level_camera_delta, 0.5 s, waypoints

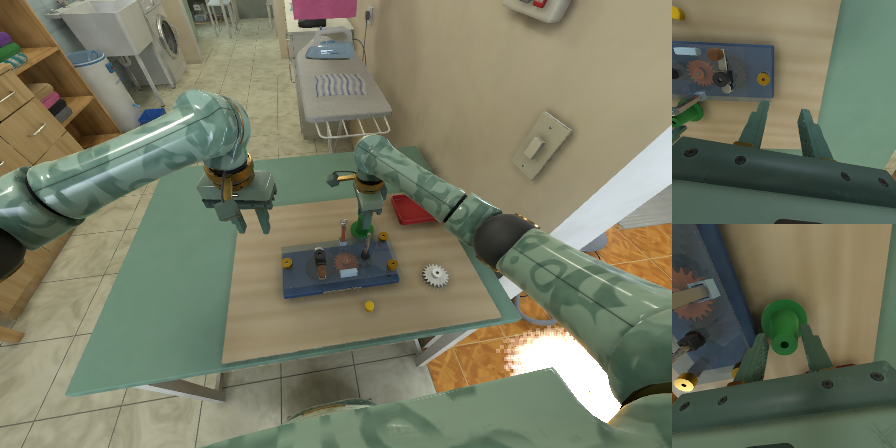R 76 519 442, 0 100 1, -15 -1 99, 40. L -161 381 302, 0 100 -2, -100 0 3, 37. Base. Head -10 51. Camera 600, 0 78 63, 100 0 0

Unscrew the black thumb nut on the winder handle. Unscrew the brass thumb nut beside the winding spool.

R503472495500527500500 L533525503500508500500 B500500500 E500500
